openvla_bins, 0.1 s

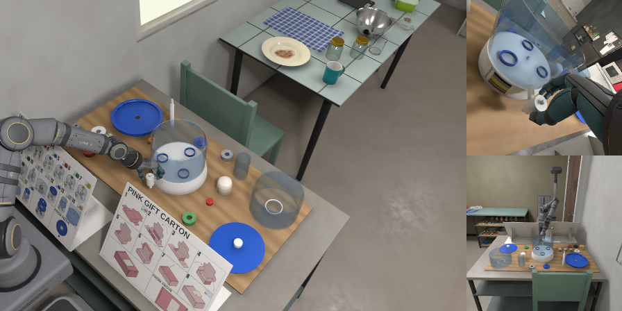R -298 76 1488, -12 65 75, 96 -13 26, 39, tips 13 14 104, 20 64 105, 5 65 106. Base. Camera 1317, 11 -65 -75

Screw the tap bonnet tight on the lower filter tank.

128 128 128 128 128 128 106 128 132 128 128 125 128 128 126 128 128 128 128
